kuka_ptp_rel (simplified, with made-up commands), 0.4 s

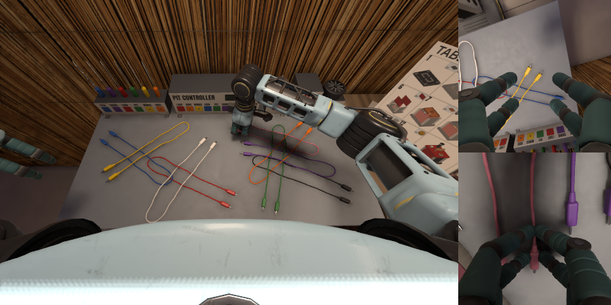R joints 62 20 -74 87 63 -94 -97, 474 -47 16, 0 0 -100, -93 36 0, 0, tips 19 -6 132, 19 6 133, -19 11 131, -19 -12 130. L joints 60 127 -51 135 112 -88 -93, 255 422 215, 0 0 -100, 30 95 0, 40, tips 19 28 131, 19 -28 131, -19 -28 131, -19 28 131. Torso joints 713. Base. Head 0 63. Camera 115 2 543, 45 0 -89, 0 -100 0

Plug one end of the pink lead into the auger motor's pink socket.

R: SET_thumb({thumb_x 0.0, thumb_y 23.3, thumb_z -24.1})
R: SET_index({index_x 0.0, index_y -25.4, index_z -42.2})
R: SET_middle({middle_x 0.0, middle_y -28.0, middle_z -38.0})
R: SET_ring({ring_x 0.0, ring_y 28.3, ring_z -37.3})
L: GRIP(39.9)
